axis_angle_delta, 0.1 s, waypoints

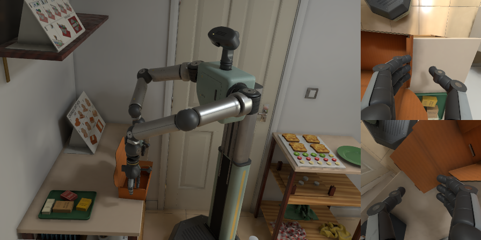R 437 -251 891, 0 0 -100, 90 43 0, 68, tips 0 -43 145, 23 42 146, 0 42 147, -23 42 147. L 598 89 945, 1 3 -100, 50 87 3, 39, tips 0 27 145, 23 -29 148, 0 -30 148, -23 -30 148. Base. Camera 1046 1286 1972, -45 -78 -44, -88 46 8

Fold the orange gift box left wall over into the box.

right position: 0.0 0.0 0.0; rotation: 0.01 -1.00 -0.06 0.1; gripper: 6.9; thumb: 0.0 0.0 0.0; index: 0.0 0.1 0.0; middle: 0.0 0.0 0.0; ring: 0.0 0.0 0.0
left position: -0.3 -0.4 0.4; rotation: 0.85 -0.48 -0.22 2.5; gripper: 3.5; thumb: 0.0 0.0 0.0; index: 0.0 0.3 -0.1; middle: 0.0 0.4 -0.1; ring: 0.0 0.4 -0.1
base: 0.0 0.0 0.0
